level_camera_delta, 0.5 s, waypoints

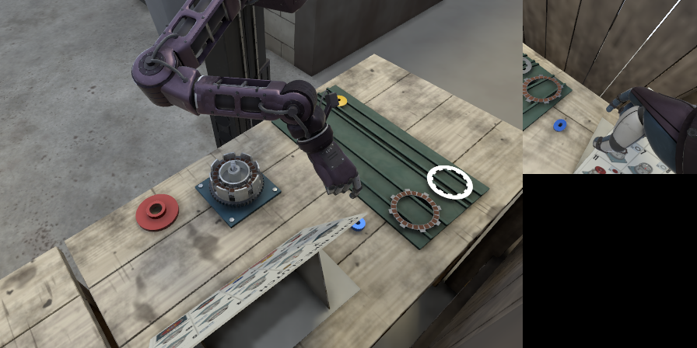R 124 579 426, 9 99 10, 62 2 -78, 29, tips 13 10 104, 18 69 105, 5 34 54, -8 32 50, -18 32 46. Base. Camera 792, -4 78 62, 100 5 0

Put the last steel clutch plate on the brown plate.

R674551569500504499501t500500500i500500500m500500500r500500500l501501500 B500500500
